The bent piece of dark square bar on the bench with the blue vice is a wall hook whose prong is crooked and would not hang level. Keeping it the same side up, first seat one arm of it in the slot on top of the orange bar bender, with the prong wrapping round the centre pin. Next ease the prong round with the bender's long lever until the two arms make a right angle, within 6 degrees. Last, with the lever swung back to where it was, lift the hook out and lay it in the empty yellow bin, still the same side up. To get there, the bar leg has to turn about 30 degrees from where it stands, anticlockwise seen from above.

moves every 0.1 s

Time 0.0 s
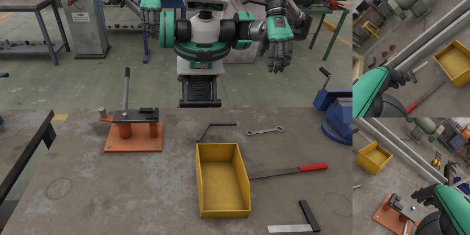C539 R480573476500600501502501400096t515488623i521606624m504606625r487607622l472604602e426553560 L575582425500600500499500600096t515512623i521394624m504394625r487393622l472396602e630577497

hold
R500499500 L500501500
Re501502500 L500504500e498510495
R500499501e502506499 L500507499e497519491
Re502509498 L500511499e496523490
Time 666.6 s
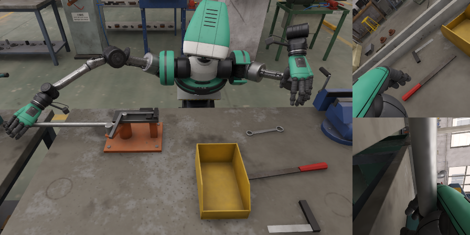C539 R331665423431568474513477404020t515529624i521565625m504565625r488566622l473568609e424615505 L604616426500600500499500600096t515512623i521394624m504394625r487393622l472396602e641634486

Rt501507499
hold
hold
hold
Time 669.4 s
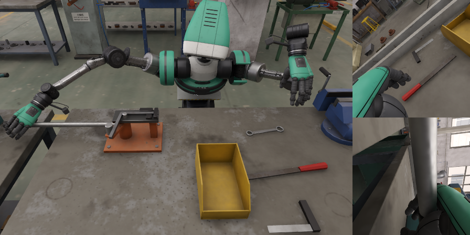C539 R331665422431567474513476404021t515529624i521565625m504565625r488566622l473568609e424615505 L604616426500600500499500600096t515512623i521394624m504394625r487393622l472396602e641634486

hold
hold
hold
hold
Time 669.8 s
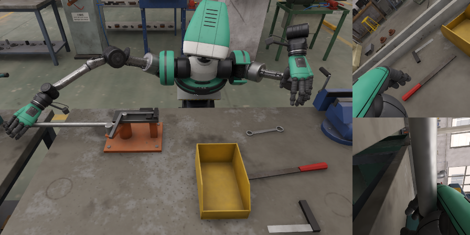C539 R331665422431567474513477404021t515529624i521565625m504565625r488566622l473568609e424615505 L604616426500600500499500600096t515512623i521394624m504394625r487393622l472396602e641634486

hold
hold
hold
hold
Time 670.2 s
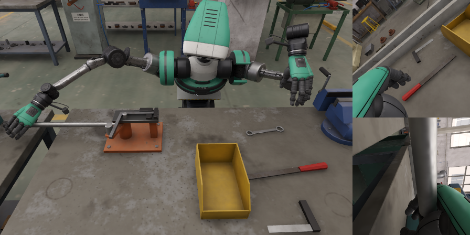C539 R331665422431567474513477404021t515529624i521565625m504565625r488566622l473568609e424615505 L604616426500600500499500600096t515512623i521394624m504394625r487393622l472396602e641634486

hold
hold
hold
hold
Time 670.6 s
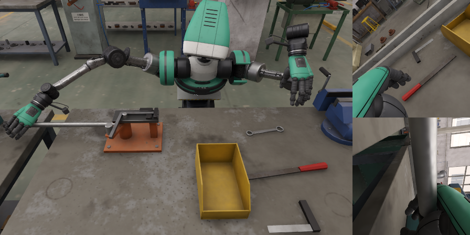C539 R331665422431568474513477404021t515529624i521565625m504565625r488566622l473568609e424615505 L604616426500600500499500600096t515512623i521394624m504394625r487393622l472396602e641634486

Rt501507499
hold
hold
hold
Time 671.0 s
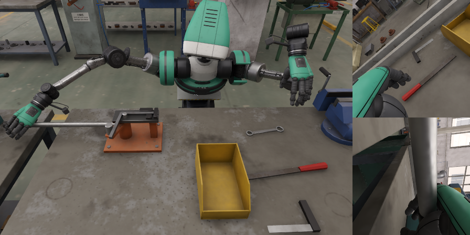C539 R331665422431568474513477404021t515529624i521565625m504565625r488566622l473568609e424615505 L604616426500600500499500600096t515512623i521394624m504394625r487393622l472396602e641634486

R505501487
hold
hold
hold
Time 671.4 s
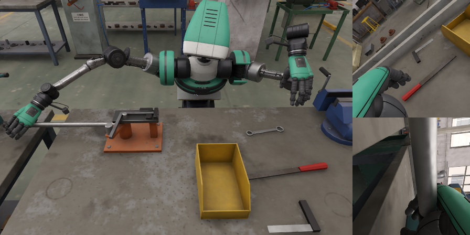C539 R331665422431567474513477404021t515529624i521565625m504565625r488566622l473568609e424615505 L604616426500600500499500600096t515512623i521394624m504394625r487393622l472396602e641634486

hold
hold
hold
Rt501508499
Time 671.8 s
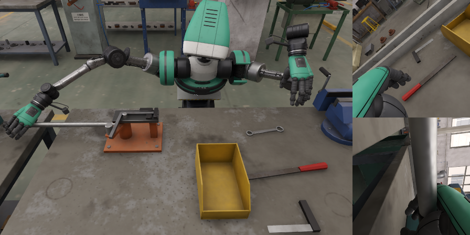C539 R331665422431567474514477404021t515529624i521565625m504565625r488566622l473568609e424615505 L604616426500600500499500600096t515512623i521394624m504394625r487393622l472396602e641634486

hold
R505501487
hold
hold
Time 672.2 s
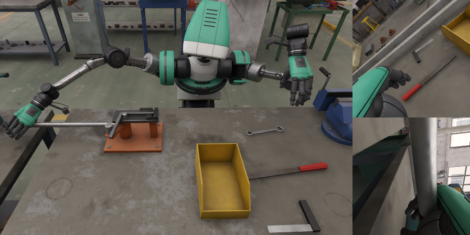C539 R331665422431567474513477404021t515529624i521565625m504565625r488566622l473568609e424615505 L604616426500600500499500600096t515512623i521394624m504394625r487393622l472396602e641634486

hold
hold
hold
hold
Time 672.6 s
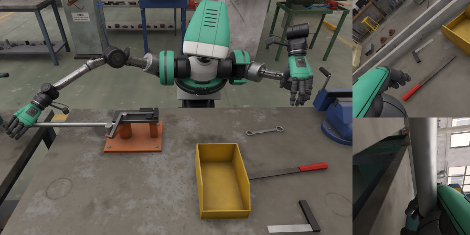C539 R331665422431567474514476404021t515529624i521565625m504565625r488566622l473568609e424616505 L604616426500600500499500600096t515512623i521394624m504394625r487393622l472396602e641634486

hold
hold
hold
hold
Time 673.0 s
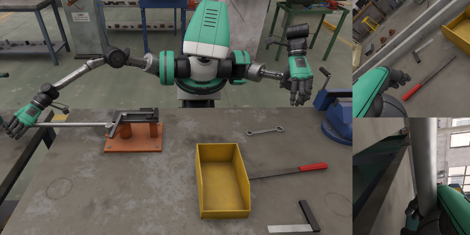C539 R331665422431567474514476404021t515529624i521565625m504565625r488566622l473568609e424616505 L604616426500600500499500600096t515512623i521394624m504394625r487393622l472396602e641634486

hold
Rt502508499
R505501487
R505501487504505500500
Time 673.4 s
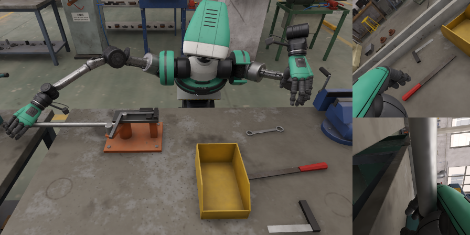C539 R331665422431567474513477404021t515529624i521565625m504565625r488566622l473568609e424616505 L604616426500600500499500600096t515512623i521394624m504394625r487393622l472396602e641634486

hold
hold
R505501487
Rt501509499
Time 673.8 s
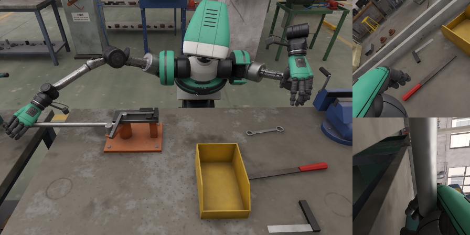C539 R331665422431567473514476404021t515529624i521565625m504565625r488566622l473568609e424616505 L604616426500600500499500600096t515512623i521394624m504394625r487393622l472396602e641634486

hold
hold
hold
hold
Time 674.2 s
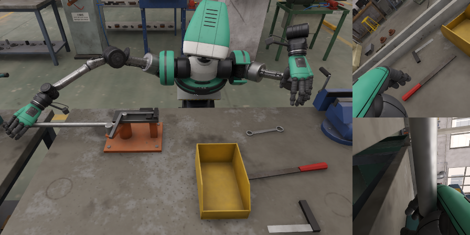C539 R331665422431567473514476404020t515529624i521565625m504565625r488566622l473568609e424616505 L604616426500600500499500600096t515512623i521394624m504394625r487393622l472396602e641634486

hold
hold
hold
hold
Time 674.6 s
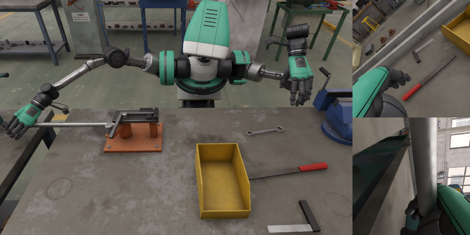C539 R331665422431567473514476404020t515529624i521565625m504565625r488566622l473568609e424616505 L604616426500600500499500600096t515512623i521394624m504394625r487393622l472396602e641634486

hold
Rt502508499
hold
hold
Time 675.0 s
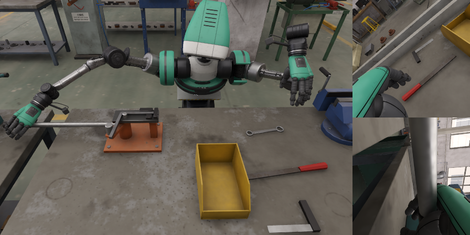C539 R331665422431567473514476404021t515529624i521565625m504565625r488566622l473568609e424616505 L604616426500600500499500600096t515512623i521394624m504394625r487393622l472396602e641634486

hold
Rt501508499
hold
hold
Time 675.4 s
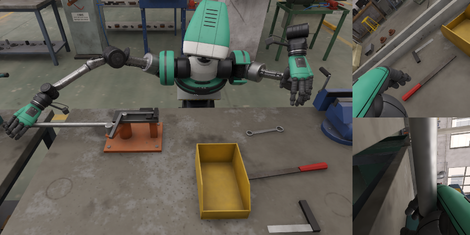C539 R331665422431567473514476404021t515529624i521565625m504565625r488566622l473568609e424616505 L604616426500600500499500600096t515512623i521394624m504394625r487393622l472396602e641634486

hold
hold
hold
hold
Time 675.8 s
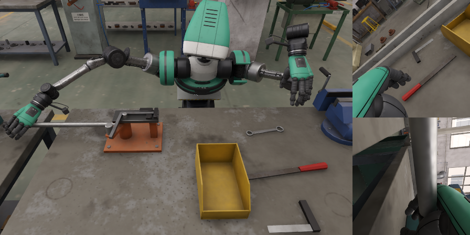C539 R331665422431567473514476404020t515529624i521565625m504565625r488566622l473568609e424616505 L604616426500600500499500600096t515512623i521394624m504394625r487393622l472396602e641634486

hold
Rt501507499
hold
hold
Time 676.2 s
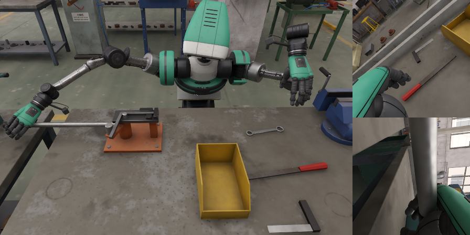C539 R331665422431567473514476404020t515529624i521565625m504565625r488566622l473568609e424616505 L604616426500600500499500600096t515512623i521394624m504394625r487393622l472396602e641634486

R505501487
hold
hold
hold
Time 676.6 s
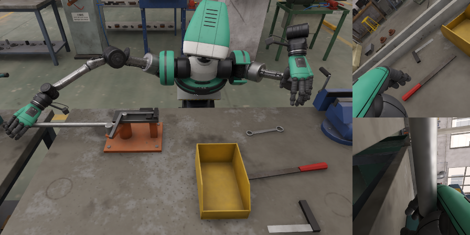C539 R331665422431567473514476404021t515529624i521565625m504565625r488566622l473568609e424616505 L604616426500600500499500600096t515512623i521394624m504394625r487393622l472396602e641634486

hold
hold
hold
hold
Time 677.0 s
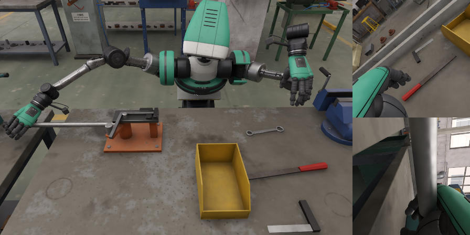C539 R331665422431567473514476404021t515529624i521565625m504565625r488566622l473568609e424616505 L604616426500600500499500600096t515512623i521394624m504394625r487393622l472396602e641634486

hold
hold
hold
hold
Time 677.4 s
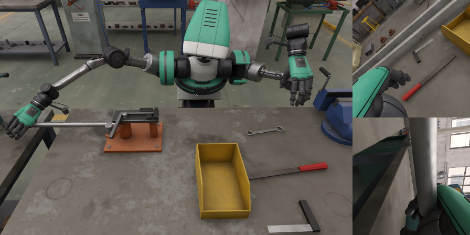C539 R331665422431567473514476404021t515529624i521565625m504565625r488566622l473568609e424616505 L604616426500600500499500600096t515512623i521394624m504394625r487393622l472396602e641634486

Rt501508499
R505501487
hold
hold
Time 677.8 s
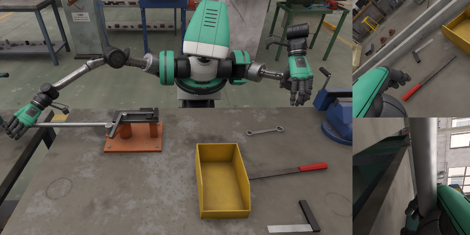C539 R331665422431567473514476404021t515529624i521565625m504565625r488566622l473568609e424616505 L604616426500600500499500600096t515512623i521394624m504394625r487393622l472396602e641634486

hold
hold
hold
hold
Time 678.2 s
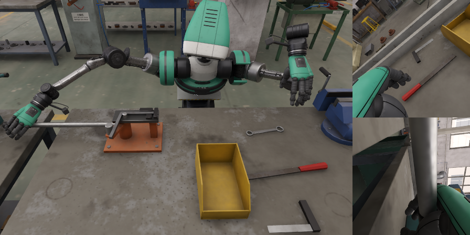C539 R331665422431567473514476404021t515529624i521565625m504565625r488566622l473568609e424616505 L604616426500600500499500600096t515512623i521394624m504394625r487393622l472396602e641634486

hold
hold
hold
hold
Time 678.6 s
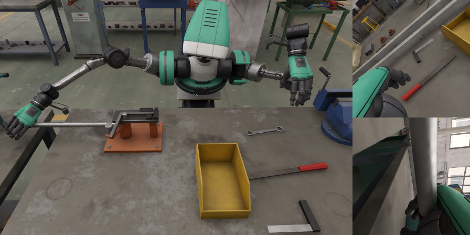C539 R331665422431567473514476404021t515529624i521565625m504565625r488566622l473568609e424616505 L604616426500600500499500600096t515512623i521394624m504394625r487393622l472396602e641634486

hold
hold
hold
hold
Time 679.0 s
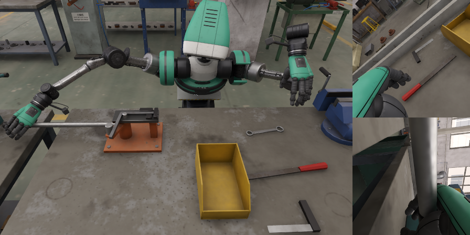C539 R331665422431567473514476404021t515529624i521565625m504565625r488566622l473568609e424616505 L604616426500600500499500600096t515512623i521394624m504394625r487393622l472396602e641634486

hold
hold
hold
hold
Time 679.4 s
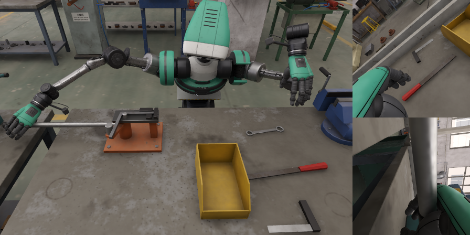C539 R331665422431567473514476404021t515529624i521565625m504565625r488566622l473568609e424616505 L604616426500600500499500600096t515512623i521394624m504394625r487393622l472396602e641634486

R505501487
hold
hold
hold
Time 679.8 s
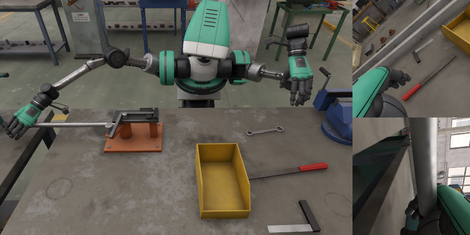C539 R331665422431567473514476404021t515529624i521565625m504565625r488566622l473568609e424616505 L604616426500600500499500600096t515512623i521394624m504394625r487393622l472396602e641634486

hold
Rt501509499
hold
hold
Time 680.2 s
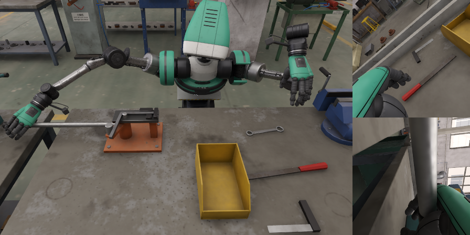C539 R331665422431567473514476404020t515529624i521565625m504565625r488566622l473568609e424616505 L604616426500600500499500600096t515512623i521394624m504394625r487393622l472396602e641634486

hold
Rt502508499
hold
hold
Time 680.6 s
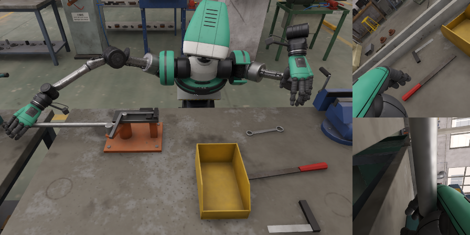C539 R331665422431567473514476404020t515529624i521565625m504565625r488566622l473568609e424616505 L604616426500600500499500600096t515512623i521394624m504394625r487393622l472396602e641634486

hold
hold
R505501487504505500500
hold
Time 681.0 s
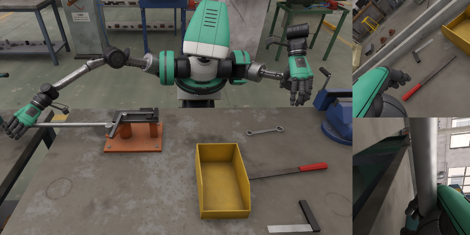C539 R331665422431567473514476404020t515529624i521565625m504565625r488566622l473568609e424616505 L604616426500600500499500600096t515512623i521394624m504394625r487393622l472396602e641634486

hold
hold
hold
hold
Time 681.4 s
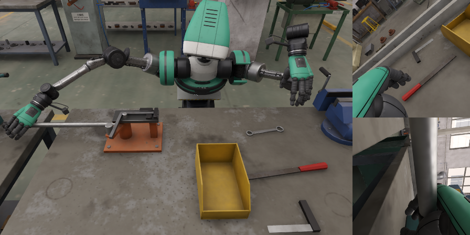C539 R331665422431567473515476404020t515529624i521565625m504565625r488566622l473568609e424616505 L604616426500600500499500600096t515512623i521394624m504394625r487393622l472396602e641634486

Rt501507499
hold
hold
R505501487
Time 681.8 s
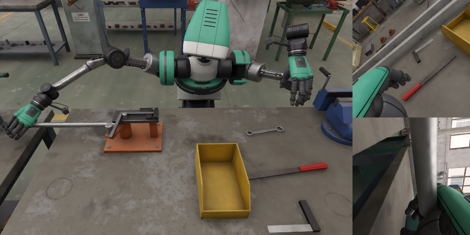C539 R331665422431567473515476404021t515529624i521565625m504565625r488566622l473568609e424616505 L604616426500600500499500600096t515512623i521394624m504394625r487393622l472396602e641634486

hold
hold
hold
hold
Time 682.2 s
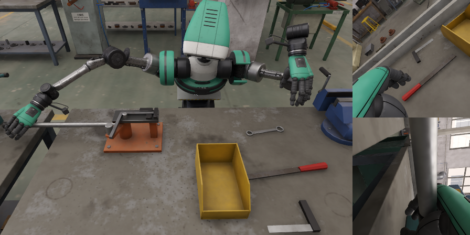C539 R331665422431567473515476404021t515529624i521565625m504565625r488566622l473568609e424616505 L604616426500600500499500600096t515512623i521394624m504394625r487393622l472396602e641634486

hold
hold
hold
hold
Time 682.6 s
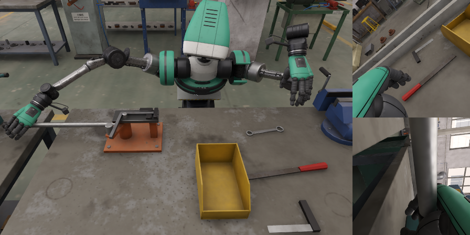C539 R331665422431567473515476404021t515529624i521565625m504565625r488566622l473568609e424616505 L604616426500600500499500600096t515512623i521394624m504394625r487393622l472396602e641634486

hold
hold
hold
hold
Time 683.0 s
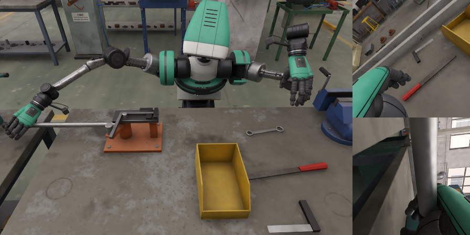C539 R331665422431567473515476404021t515529624i521565625m504565625r488566622l473568609e424616505 L604616426500600500499500600096t515512623i521394624m504394625r487393622l472396602e641634486

hold
Rt501508499
hold
hold
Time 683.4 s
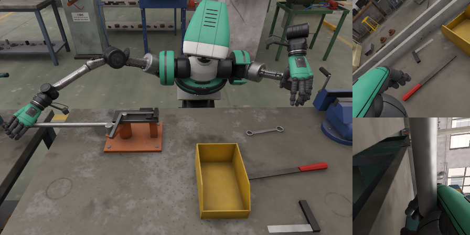C539 R331665422431567473515476404021t515529624i521565625m504565625r488566622l473568609e424616505 L604616426500600500499500600096t515512623i521394624m504394625r487393622l472396602e641634486

hold
R505500487
hold
hold
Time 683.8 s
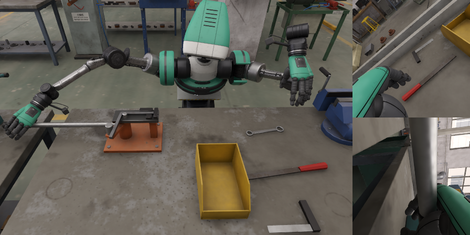C539 R331665422431567473515476404021t515529624i521565625m504565625r488566622l473568609e424616505 L604616426500600500499500600096t515512623i521394624m504394625r487393622l472396602e641635486

hold
hold
hold
R505501487
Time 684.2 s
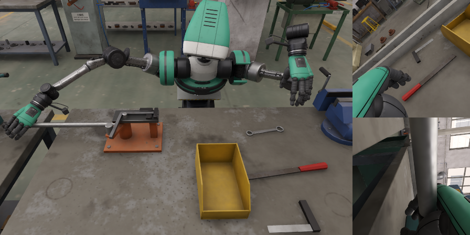C539 R331665422431567473515476404021t515529624i521565625m504565625r488566622l473568609e424616505 L604616426500600500499500600096t515512623i521394624m504394625r487393622l472396602e641634486

hold
hold
hold
hold
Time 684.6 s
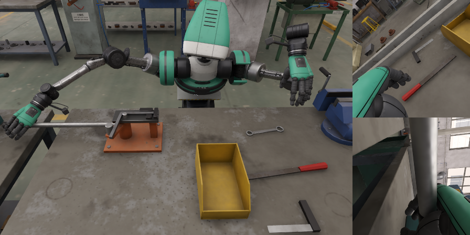C539 R331665422431567473515476404021t515529624i521565625m504565625r488566622l473568609e424616505 L604616426500600500499500600096t515512623i521394624m504394625r487393622l472396602e641634486

hold
hold
hold
hold
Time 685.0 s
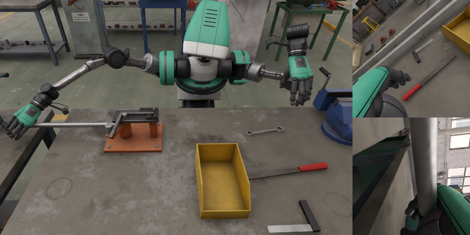C539 R331665422431567473515476404021t515529624i521565625m504565625r488566622l473568609e424616505 L604616426500600500499500600096t515512623i521394624m504394625r487393622l472396602e641634486

hold
hold
hold
hold
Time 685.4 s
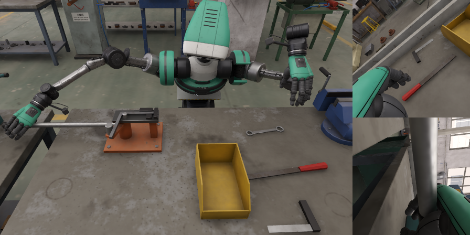C539 R331665421431567473515476404021t515529624i521565625m504565625r488566622l473568609e424616505 L604616426500600500499500600096t515512623i521394624m504394625r487393622l472396602e641634486

hold
hold
R505500487
hold
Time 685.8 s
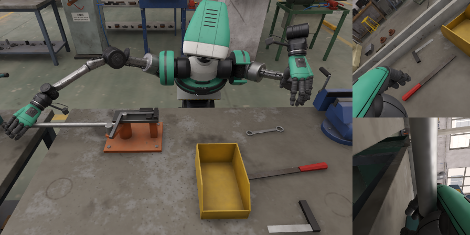C539 R331665421431567473515476404021t515529624i521565625m504565625r488566622l473568609e424616505 L604616426500600500499500600096t515512623i521394624m504394625r487393622l472396602e641634486

hold
hold
hold
hold
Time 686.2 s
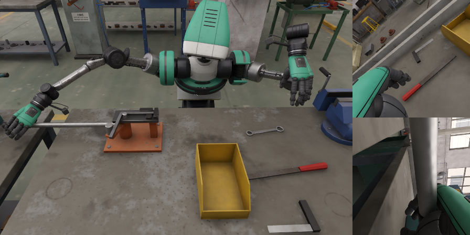C539 R331665421431567473515476404021t515529624i521565625m504565625r488566622l473568609e424616505 L604616426500600500499500600096t515512623i521394624m504394625r487393622l472396602e641634486

hold
R505501487
hold
hold
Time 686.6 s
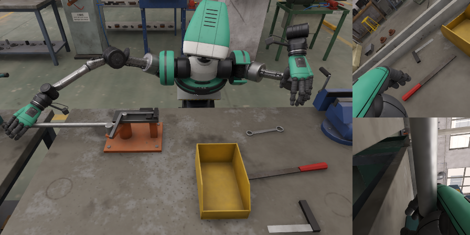C539 R331665421431567473515476404021t515529624i521565625m504565625r488566622l473568609e424616505 L604616426500600500499500600096t515512623i521394624m504394625r487393622l472396602e641634486

hold
hold
hold
hold
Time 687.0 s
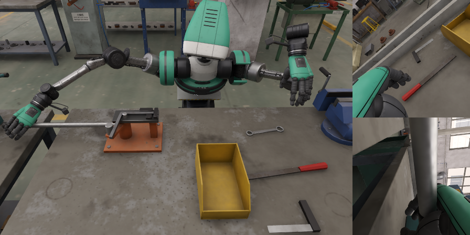C539 R331665421431567473515476404021t515529624i521565625m504565625r488566622l473568609e424616505 L604616426500600500499500600096t515512623i521394624m504394625r487393622l472396602e641634486

hold
Rt502509499
hold
hold
